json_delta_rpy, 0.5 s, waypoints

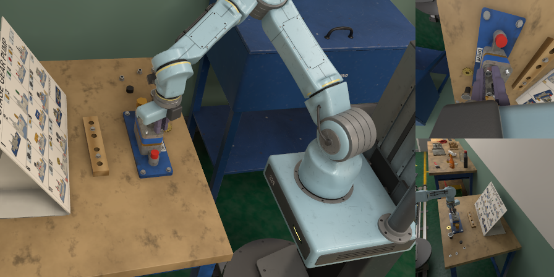R 481 -171 103, 0 -1 -100, 91 40 0, 12. Camera 821 788 1071, -32 -65 -69, -94 28 17

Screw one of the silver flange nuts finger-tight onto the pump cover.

{"arm": {"position": {"x": 0.2, "y": 5.2, "z": -0.1}, "rotation": {"roll": 0.0, "pitch": 0.1, "yaw": -56.6}, "grip": 0.00}}
